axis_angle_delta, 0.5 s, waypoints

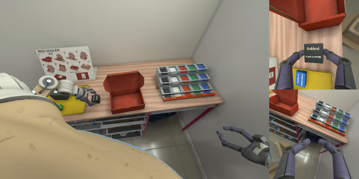R 395 -244 1128, 54 57 -62, 81 -55 20, 22, tips 0 -19 146, 0 19 147. L 271 486 985, 40 -11 -91, -76 -60 -26, 48, tips 0 33 146, 0 -32 146. Base. Head 31 53. Camera 77 38 1615, 52 31 -80, 51 -86 0

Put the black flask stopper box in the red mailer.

right position: -0.1 0.0 0.0; rotation: -0.62 -0.78 -0.10 0.1; gripper: 2.3; thumb: 0.0 0.0 0.0; index: 0.0 0.1 0.0
left position: 3.6 -8.5 2.8; rotation: 0.58 -0.73 0.36 5.5; gripper: 3.3; thumb: 0.0 -1.1 -0.2; index: 0.0 1.5 -0.3
